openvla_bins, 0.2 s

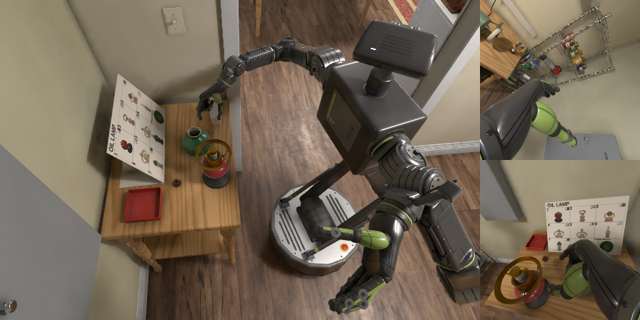R -121 -172 1258, 1 97 23, -100 0 4, 38, tips 15 10 124, 15 83 125, 6 43 74, -10 41 66, -21 39 59. L 146 172 501, -98 16 -12, -18 -97 18, 96, tips 15 12 123, 21 -106 124, 4 -106 125, -13 -107 122, -28 -104 102. Base. Camera 1195, -2 -55 -84

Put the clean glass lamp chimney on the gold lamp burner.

129 104 146 124 141 150 117 128 126 128 128 130 128 128 128 128 128 128 128 128 128 128 128 128 128 128 128 128 255 128 128 128 128 128 128 128 128 128 128 128 128 128 128 128 128 128 128
